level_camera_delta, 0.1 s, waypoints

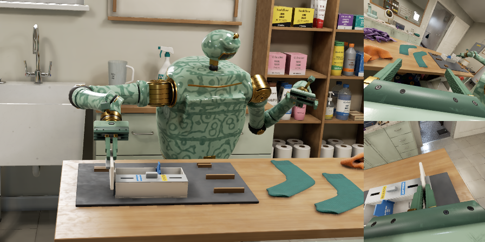R -191 531 1546, 12 60 -79, -99 0 -15, 8. L 542 473 2199, -21 7 -97, -96 -19 20, 110. Base. Camera 652, 1 26 97, 100 -5 0

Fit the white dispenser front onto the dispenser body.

R500516499502500501492 L499500498500500500500 B500500500
